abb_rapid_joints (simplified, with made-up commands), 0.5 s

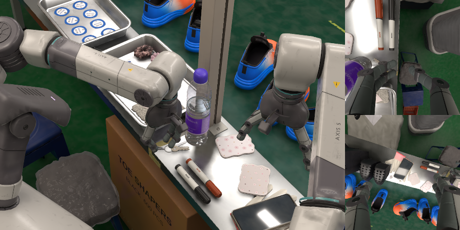R joints 162 56 -108 81 -67 115 116, 583 -347 311, 0 0 -100, 0 100 0, 126, tips 0 -75 146, 12 74 147, -12 74 147. L joints 133 14 -93 97 110 -91 63, 604 -48 100, -4 2 -100, -94 33 4, 25, tips 0 21 145, 12 -20 147, -12 -20 147. Torso joints 60. Camera -162 -609 1182, 57 40 -72, 59 -81 2
T_ROB_R: MoveAbsJ [162.0,56.0,-108.5,81.1,-67.1,115.5,116.0], v10, fine, tool0;
T_ROB_R: g_MoveTo 126.1;
T_ROB_R: Set_thumb [0.0,-74.9,145.6];
T_ROB_R: Set_index [11.5,73.6,146.7];
T_ROB_R: Set_middle [-11.5,73.6,146.7];
T_ROB_L: MoveAbsJ [132.6,13.6,-92.6,96.7,109.8,-90.8,63.1], v10, fine, tool0;
T_ROB_L: g_MoveTo 24.6;
T_ROB_L: Set_thumb [0.0,21.5,145.4];
T_ROB_L: Set_index [11.5,-20.3,146.7];
T_ROB_L: Set_middle [-11.5,-20.2,146.7];
Set_torso [60.4];

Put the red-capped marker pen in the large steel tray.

T_ROB_R: MoveAbsJ [162.1,55.9,-108.4,81.1,-67.0,115.6,116.1], v10, fine, tool0;
T_ROB_L: MoveAbsJ [129.2,-5.2,-93.6,74.1,107.6,-90.5,59.0], v300, fine, tool0;
T_ROB_L: g_MoveTo 24.4;
T_ROB_L: Set_index [11.5,-20.0,146.7];
T_ROB_L: Set_middle [-11.5,-19.9,146.6];
